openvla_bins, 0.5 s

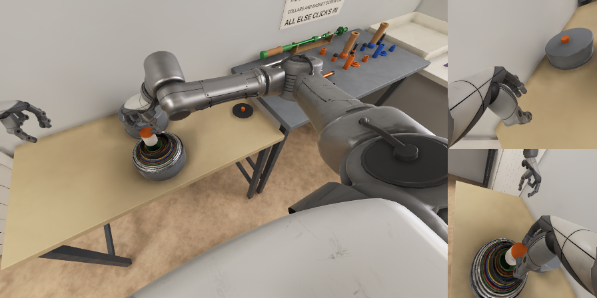R -245 -57 586, -2 60 80, -96 -23 15, 20, tips 16 25 122, 17 74 123, 7 48 70, -11 46 62. L -594 -57 594, 0 57 82, 0 82 -57, 44, tips 14 -20 134, 26 -80 135, 7 -81 135, -11 -43 72. Base. Camera 625, 0 -57 -82

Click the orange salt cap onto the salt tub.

130 147 155 123 126 127 12 128 128 128 128 128 128 128 128 128 128 128 128 128 128 128 128 128 128 108 128 128 128 128 128 128 128 128 128 128 128 128 128 128 128
